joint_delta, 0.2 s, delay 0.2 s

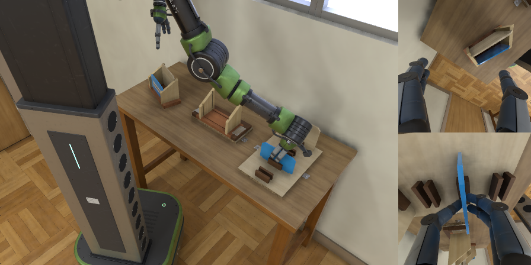R joints 101 20 44 45 -70 100, 88 -647 69, 13 27 -95, -85 52 3, 4, tips 0 -11 146, 12 11 147, -12 11 147. L joints -28 46 34 20 -115 31, 562 -79 254, 0 0 -100, -100 0 0, 126, tips 0 75 145, 12 -74 147, -12 -74 147. Torso joints 816. Base. Camera -771 -526 968, 71 15 -69, 19 -98 -1

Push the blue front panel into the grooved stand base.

R500500500500500500496t500515493i500488495m500488496 B500500500
